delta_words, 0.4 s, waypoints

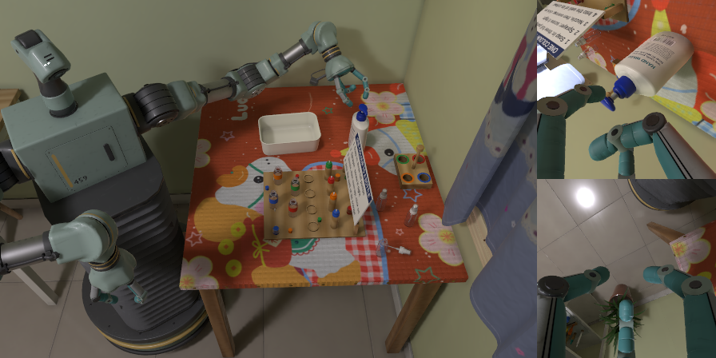R -345 897 420, 0 100 0, 85 0 53, 45, tips 0 -31 146, 26 15 146, -26 15 146. L 250 929 1091, 43 62 -66, -34 79 52, 50, tips 0 -28 102, 30 -18 147, -31 -18 147. Base. Camera 1102, -2 77 64, 100 3 0

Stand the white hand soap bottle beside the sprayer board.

R left 1 down 1 tipaway 0 open 1t500500500i500500500m500500500 L right 8 down 24 near 20 open 1t500500500i500500500m500500500 B500500500
